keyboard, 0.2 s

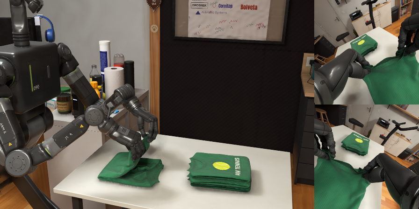R -78 604 1205, 22 95 22, 95 -16 -28, 1, tips 15 37 126, 22 51 126, 4 54 127, -12 48 120, -28 49 109. L -37 605 1336, 5 95 -30, -93 15 32, 0, tips 13 -39 125, 21 -52 126, 5 -54 127, -12 -47 120, -28 -49 110. Base. Camera 1531, 0 32 95, 100 0 0

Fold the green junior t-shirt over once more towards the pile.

R> d9 f13 s3 e1 j4 x1 L> d8 f12 s2 i2 j3
